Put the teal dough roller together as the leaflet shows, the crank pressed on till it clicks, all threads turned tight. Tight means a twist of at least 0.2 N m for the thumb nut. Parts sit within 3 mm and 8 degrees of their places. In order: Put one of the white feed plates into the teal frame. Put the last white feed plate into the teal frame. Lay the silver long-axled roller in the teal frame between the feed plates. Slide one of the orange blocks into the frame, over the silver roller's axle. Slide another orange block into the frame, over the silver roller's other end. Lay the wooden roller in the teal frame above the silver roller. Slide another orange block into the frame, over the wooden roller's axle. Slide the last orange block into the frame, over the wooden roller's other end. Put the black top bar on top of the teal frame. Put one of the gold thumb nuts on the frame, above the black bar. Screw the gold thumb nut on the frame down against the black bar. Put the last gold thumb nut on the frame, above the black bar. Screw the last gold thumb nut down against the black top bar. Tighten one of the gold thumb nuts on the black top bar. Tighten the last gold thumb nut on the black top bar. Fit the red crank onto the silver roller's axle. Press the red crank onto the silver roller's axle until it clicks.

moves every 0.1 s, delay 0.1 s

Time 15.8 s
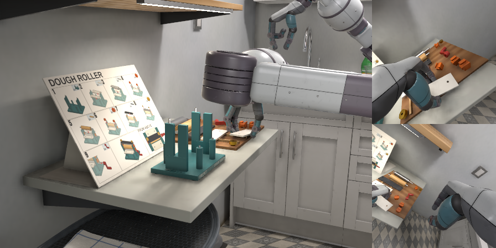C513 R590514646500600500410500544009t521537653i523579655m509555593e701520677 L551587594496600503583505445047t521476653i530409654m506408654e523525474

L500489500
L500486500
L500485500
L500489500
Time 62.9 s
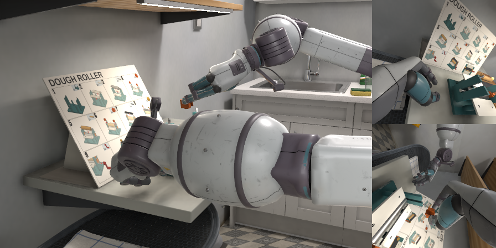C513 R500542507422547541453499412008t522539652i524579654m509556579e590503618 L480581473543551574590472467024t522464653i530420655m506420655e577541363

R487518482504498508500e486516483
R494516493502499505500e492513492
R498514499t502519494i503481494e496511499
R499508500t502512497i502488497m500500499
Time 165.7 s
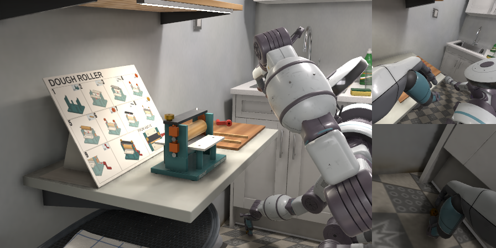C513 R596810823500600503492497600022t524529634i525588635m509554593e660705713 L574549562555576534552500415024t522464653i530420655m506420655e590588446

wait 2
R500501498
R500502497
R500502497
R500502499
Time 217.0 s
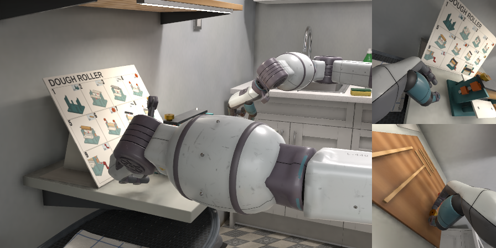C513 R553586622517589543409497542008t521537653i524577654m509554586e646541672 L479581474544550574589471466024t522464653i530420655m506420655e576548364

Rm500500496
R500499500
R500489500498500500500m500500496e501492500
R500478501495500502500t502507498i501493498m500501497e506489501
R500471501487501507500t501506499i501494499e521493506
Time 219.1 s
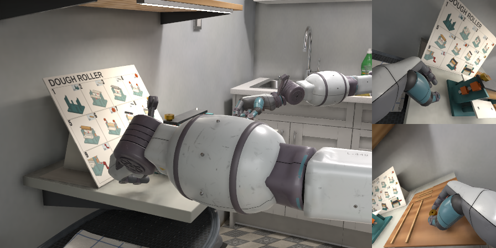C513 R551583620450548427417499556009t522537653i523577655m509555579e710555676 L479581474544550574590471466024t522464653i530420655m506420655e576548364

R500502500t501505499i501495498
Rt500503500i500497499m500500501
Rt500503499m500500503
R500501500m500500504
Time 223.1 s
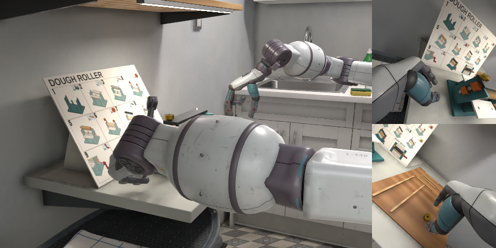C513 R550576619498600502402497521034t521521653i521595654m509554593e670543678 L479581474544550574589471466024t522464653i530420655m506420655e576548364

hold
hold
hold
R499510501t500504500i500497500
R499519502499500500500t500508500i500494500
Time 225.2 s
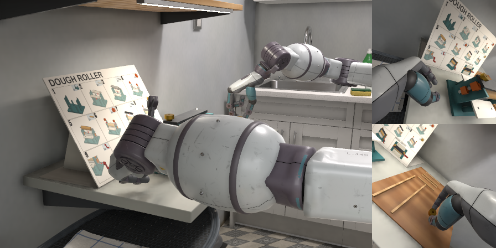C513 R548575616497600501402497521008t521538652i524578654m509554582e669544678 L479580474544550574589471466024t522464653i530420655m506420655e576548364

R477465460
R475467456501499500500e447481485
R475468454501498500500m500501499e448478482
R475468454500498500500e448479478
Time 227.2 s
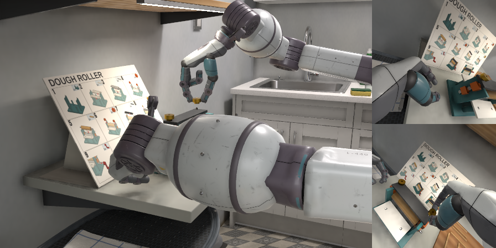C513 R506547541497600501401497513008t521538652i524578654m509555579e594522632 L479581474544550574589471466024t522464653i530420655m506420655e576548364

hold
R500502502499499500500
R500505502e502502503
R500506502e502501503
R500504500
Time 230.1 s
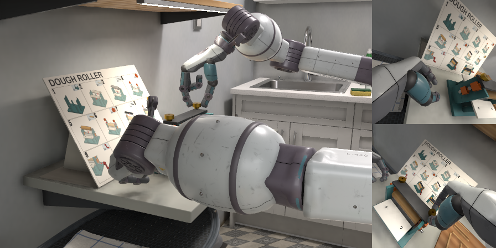C513 R506550541497600500401497512012t522536653i523580655m509555579e594524633 L479581474544550574589471466024t522464653i530420655m506420655e576548364

Rt500498500i500502500
Rt500494500i499506500m500499502
Rm500499507
Rt499496500m500500507
R501500500i500501500m500500508
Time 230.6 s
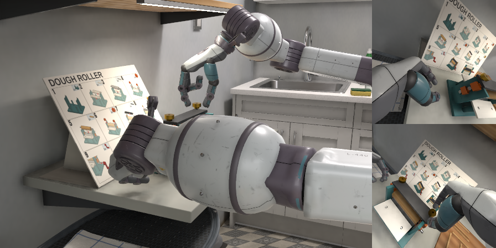C513 R506550541497600500401497512019t522531653i522586655m509554583e594524633 L479581474544550574589471466024t522464653i530420655m506420655e576548364

R506500500501500500500m499500507
R511500500m500499505
R513500506501501500500m500500503
R514500512m500500502
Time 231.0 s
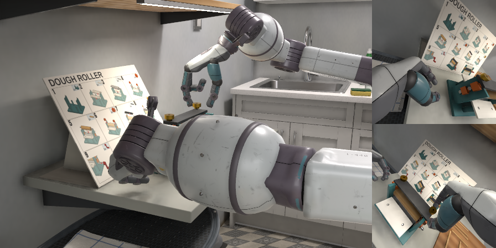C513 R509550541496600501401496512022t521530653i522590655m509554591e595523634 L479581474544550574589471466024t522464653i530420655m506420655e576548364

R515500513i500495499
R515500507i500493499
R513499499
R511500491i500499500
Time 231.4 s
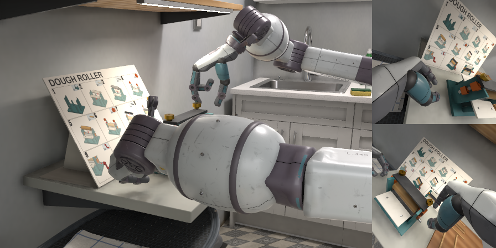C513 R516550545496600501401496513020t521530653i522586654m509554593e599524639 L479580474544550574589471466024t522464653i530420655m506420655e576548364

R506500486i500501500e495494493
R501500483
R496500481
R491502482i499504501
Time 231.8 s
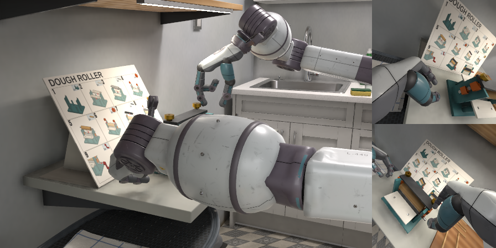C513 R518550540497600502401496513019t521530653i523583654m509554593e597522637 L479580474544550574589471466024t522464653i530420655m506420655e576548364

R485502486
R482502492i499505501
R483501501i499507501
R488501510i500502500
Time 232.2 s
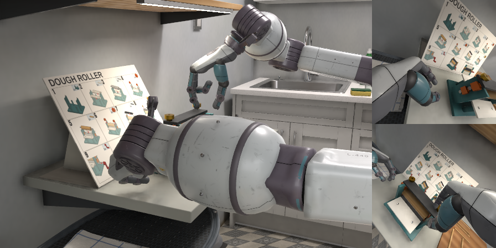C513 R512550534497600502401497512020t521530653i522587655m509554593e592522630 L479581474544550574589471466024t522464653i530420655m506420655e576548364

R496500516i500499500e507500509
R503499518e511500514
R507499519i500496500e512501515
R510500518i500492499e512503515
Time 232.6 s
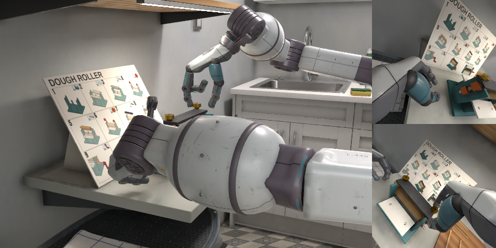C513 R510550540497600502401497512024t521530653i522593656m509554593e595523633 L478581474544550574589471466024t522464653i530420655m506420655e576548364

R513500514i500490499e511501513
R514500507i500491498
R513500498i500496499
R511500490i500501500
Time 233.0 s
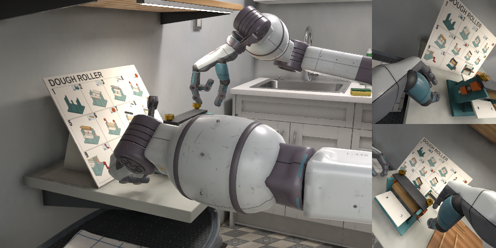C513 R515550546496600501401496513019t521530653i523583654m509554593e599524639 L479580474544550574589471466024t522464653i530420655m506420655e576548364

R506500486
R501500484i500503501
R496500482
R491501481i499504501
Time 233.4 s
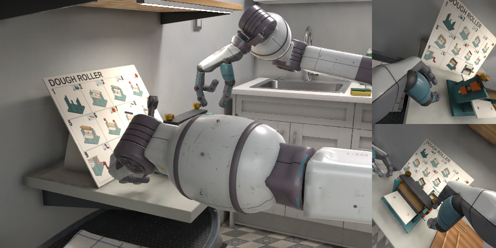C513 R518550540497600502401496513018t521530653i523582654m509554593e597523637 L479580474544550574589471466024t522464653i530420655m506420655e576548364

R486502485i499506501
R482502492i499506500e492497489
R483501502i499507501
R488500510i500502500
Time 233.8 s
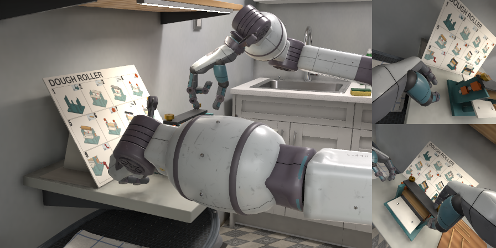C513 R511550535497600502401497513021t521530653i522588655m509554593e592522630 L479581474544550574589471466024t522464653i530420655m506420655e576548364

R496500515i500499500
R503499517
R507500519i500496499
R510500519i500492499
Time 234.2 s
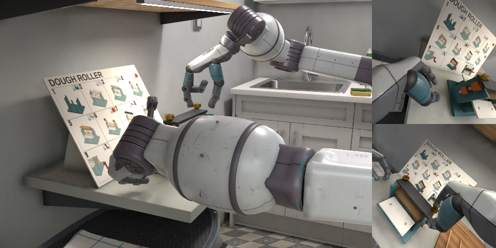C513 R510550540497600502401497512024t521530653i522593656m509554593e594523633 L478581474544550574589471466024t522464653i530420655m506420655e576548364

R513500514i500490499
R513499507i500491499e509498510
R508499503i500496499
Ri500501500
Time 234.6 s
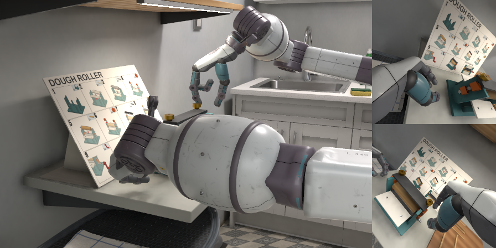C513 R515550546496600501401496513019t521530653i523584655m509554593e599524639 L479580474544550574589471466024t522464653i530420655m506420655e576548364

Ri500503500
hold
R501500499
R505500495
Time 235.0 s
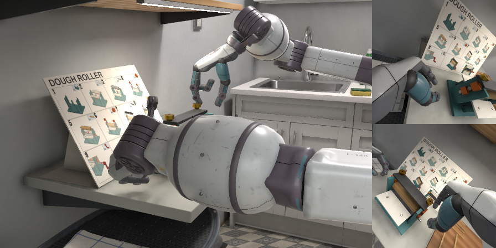C513 R515550546497600502401497513020t521530653i523586654m509554593e599524639 L479581474544550574589471466024t522464653i530420655m506420655e576548364

R508501490
R506501486
R501501483
R496501480500499500500
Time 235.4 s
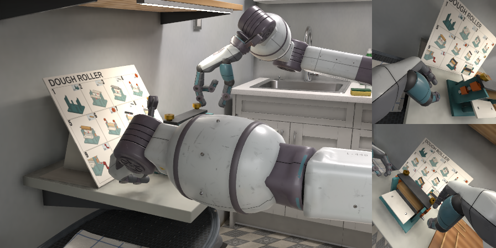C513 R518550542496600502401496513019t521530653i523584654m509554593e598523638 L479580474544550574589471466024t522464653i530420655m506420655e576548364

R491502480i499504501
R485502484i499506502e489498486
R482502492i499506502e492497489
R484500502
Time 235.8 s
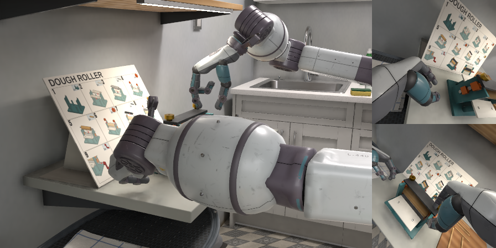C513 R513551534497600502401496512020t521530653i522587655m509554593e593523632 L479581474544550574589471466024t522464653i530420655m506420655e576548364

R489500510i500499499
R496499515
R503500517
R507500519
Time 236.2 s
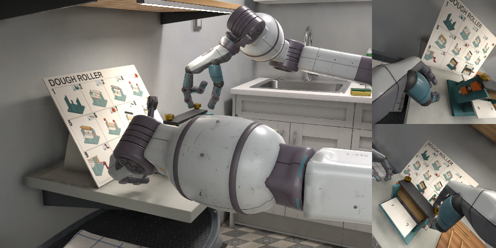C513 R509551538497600502401497512022t521530653i523590655m509554593e593523632 L479581474544550574589471466024t522464653i530420655m506420655e576548364

R510499519i500494499
R513499515i500491499
R515500507i501491499e509499510
R513500498e505496505
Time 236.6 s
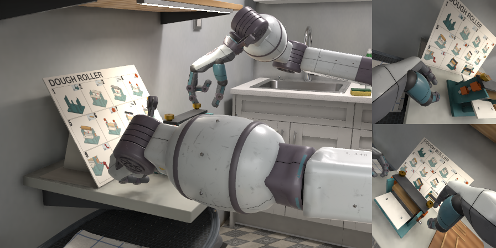C513 R514551545496600501401496512020t521530653i522586654m509554593e598525638 L479580474544550574589471466024t522464653i530420655m506420655e576548364

R511500491i500500501
R506500486i500502501
R501500483
R496500481i500503500
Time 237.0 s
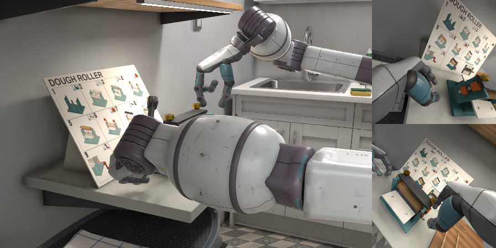C513 R518550541496600502401496512018t521530653i523583655m509554593e598523638 L479580474544550574589471466024t522464653i530420655m506420655e576548364

R491501481i499505500
R486502485i499507500
R482502492i499507501
R484501501e497499496
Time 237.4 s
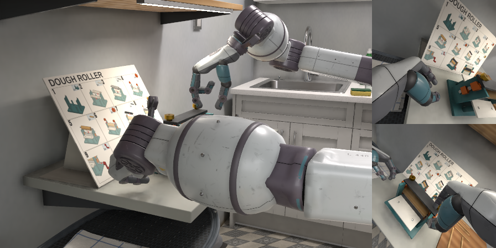C513 R514551534497600502401497512020t521530653i522586654m509554593e593523632 L479581474544550574589471466024t522464653i530420655m506420655e576548364

R488500510i500500501e503499504
R496499515i500498500
R503500518
R507500519i500496499
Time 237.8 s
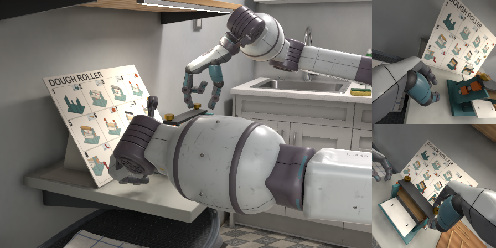C513 R510551538497600502401496512022t521530653i522590656m509554593e593523632 L479581474544550574589471466024t522464653i530420655m506420655e576548364

R510500518i500493499
R513499514i500491498
R514499507i501491499
R513500498
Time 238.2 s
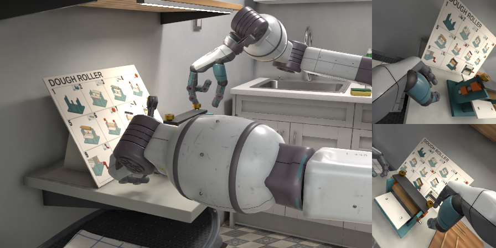C513 R514551545496600501401496512020t521530653i522586654m509554593e598524638 L479580474544550574589471466024t522464653i530420655m506420655e576548364

R511501490i500501500e499496498
R506500485e495493493
R502500483
R496501481i499504501
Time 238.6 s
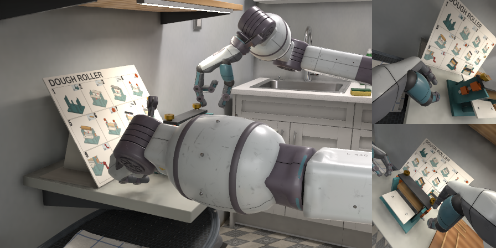C513 R518550541496600502401496512018t521530653i523583654m509554593e598523638 L479580474544550574589471466024t522464653i530420655m506420655e576548364

R491501482i499505501
R486502485i499507502
R482502492
R483501502i499505501
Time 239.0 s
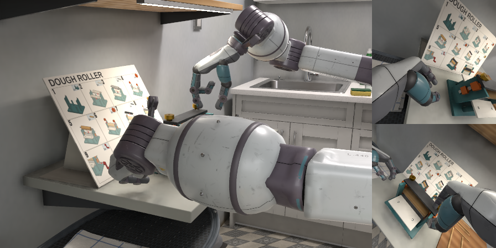C513 R514551534497600502401496512020t521530653i522587655m509554593e594522632 L479581474544550574589471466024t522464653i530420655m506420655e576548364

R488500510i500499499
R496499515
R503499518e511500514
R507500519i500497500e513500516
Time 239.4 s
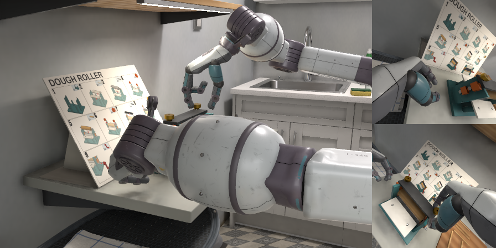C513 R510551538497600501401497512022t521530653i523590655m509554593e593523632 L479581474544550574589471466024t522464653i530420655m506420655e576548364

R510500519e513502516
R513500514i500491499e511501513
R513500508i500491499
R508499503
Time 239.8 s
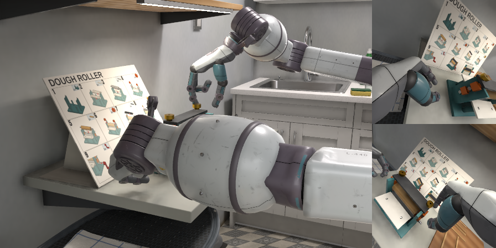C513 R514551545496600501401496512020t521530653i522586655m509554593e598524638 L479581474544550574589471466024t522464653i530420655m506420655e576548364

Ri500501500
hold
hold
R505500495
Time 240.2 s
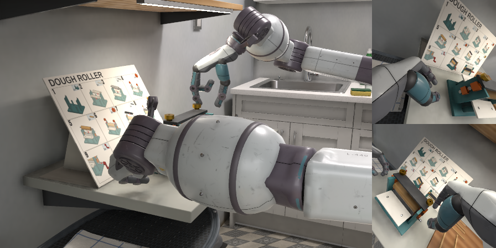C513 R515551546497600502401496512020t521530653i523585655m509554593e600524639 L479581474544550574589471466024t522464653i530420655m506420655e576548364

R510500489
R508500485
R502500483
R496501481
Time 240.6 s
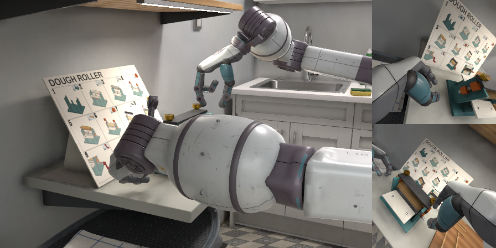C513 R518550541496600502401496512019t521530653i523584654m509554593e598523638 L479580474544550574589471466024t522464653i530420655m506420655e576548364

R490501481i499503501
R485502485i499505501e489498486
R482501492i499506501e492496489
R484500501499500500500
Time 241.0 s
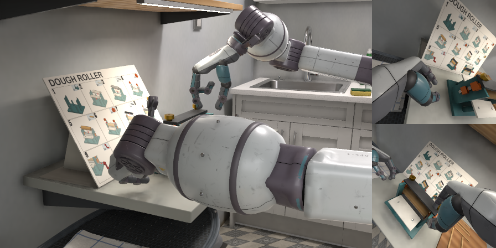C513 R513551534497600502401497512020t521530653i522586655m509554593e593522632 L479581474544550574590471466024t522464653i530420655m506420655e576548364

R489500509i500500499
R497499515i500499500
R503500518
R507500520i500497500
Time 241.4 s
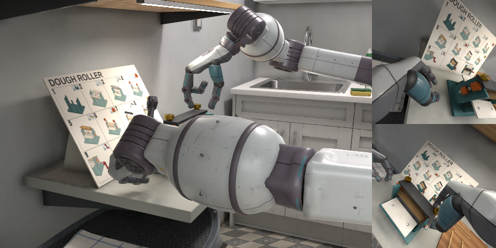C513 R510551538497600501401497512022t521530653i523591655m509554593e593523632 L479581474544550574590471466024t522464653i530420655m506420655e576548364

R510501519i500493499
R513501514i500490499
R514500507i500490498
R513499498i501493499e504495503
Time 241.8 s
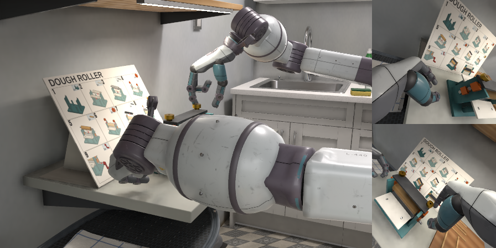C513 R514551545496600501401496512020t521530653i522586655m509554593e598525638 L479581474544550574589471466024t522464653i530420655m506420655e576548364

R511500490i500500499
R507500486i499503500
R502501484
R496500482i499503501
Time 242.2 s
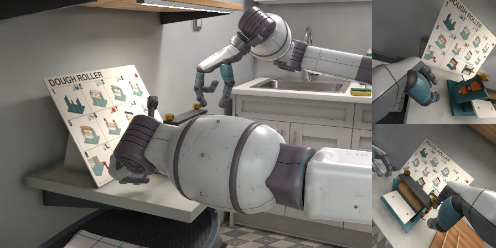C513 R518551541496600501401496512019t521530653i523583654m509554593e599523638 L479581474544550574589471466024t522464653i530420655m506420655e576548364

R491501482i499504501
R486502485i499506501
R482502492i499506501
R484501501
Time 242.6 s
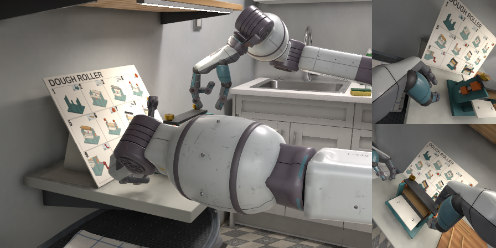C513 R514551534497600501401497512020t521530653i522587655m509554593e594523632 L479581474544550574589471466024t522464653i530420655m506420655e576548364

R488500510i500499500e502498502
R496499515
R503499518
R507500519
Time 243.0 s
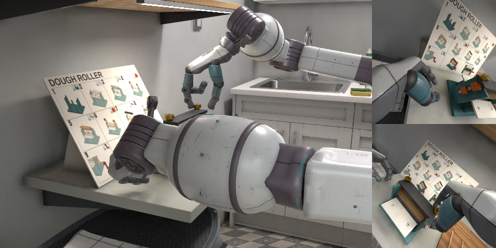C513 R510551538497600501401497512022t521530653i523590655m509554593e594523632 L479581474544550574590471466024t522464653i530420655m506420655e576548364

R510500519i500493499
R513500514i500490499
R515499507i501490499
R514499498
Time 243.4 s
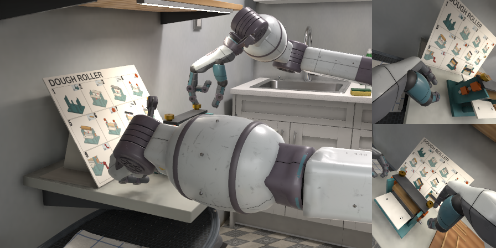C513 R514551545496600501401496512020t521530653i522586655m509554593e598524638 L479581474544550574589471466024t522464653i530420655m506420655e576548364

R511500490i500501500
R506501486e495493493
R501500484e493493491
R496500481i499504500
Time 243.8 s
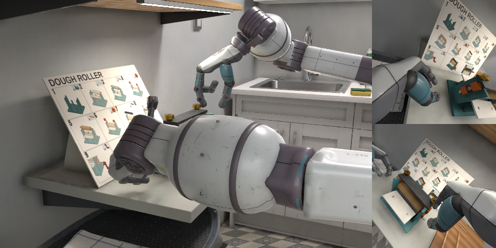C513 R518551541496600501401496513019t521530653i523583654m509554593e599523638 L479581474544550574589471466024t522464653i530420655m506420655e576548364

R491501481i499505501
R486502485i499506501
R482502492i499506501
R484501502
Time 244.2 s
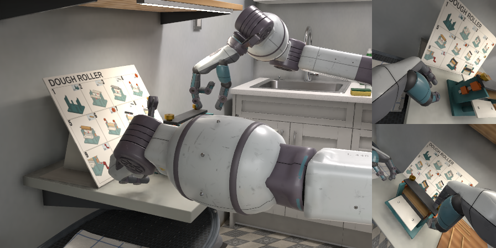C513 R514551534497600501401497512020t521530653i522587655m509554593e594522632 L479581474544550574589471466024t522464653i530420655m506420655e576548364

R489500510i500499500
R497499515
R503499518
R507500520i500497499e513500516
